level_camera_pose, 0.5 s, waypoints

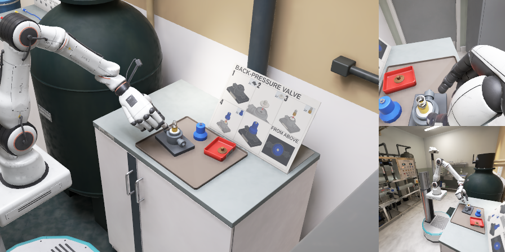R -85 1073 1496, 60 77 21, 34 0 -94, 26, tips 21 34 177, 22 99 179, 9 62 105, -14 57 94, -31 55 84. Camera 2055, 1 59 81, 100 -2 0
R479768624560577521534500406026t500500500i500500500m500500500r500500500l500500500

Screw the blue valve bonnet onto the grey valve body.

R476767623560577521533500406026l500501500
